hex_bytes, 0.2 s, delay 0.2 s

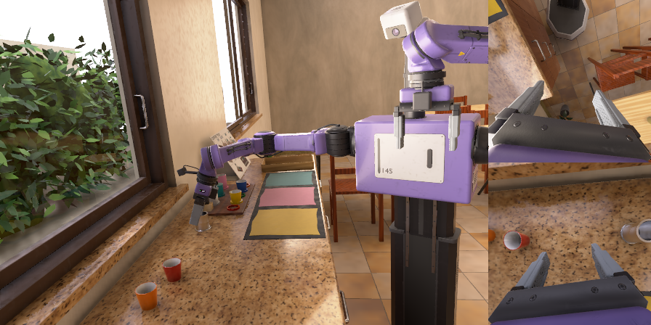R -204 414 1064, -37 93 0, 2 1 100, 80. L 382 168 731, 0 100 0, 78 0 -63, 94. Base. Camera 543, -2 23 97, 99 10 0

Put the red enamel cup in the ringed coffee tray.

90A61C89889F82E67F24D800800800800800800000800800800
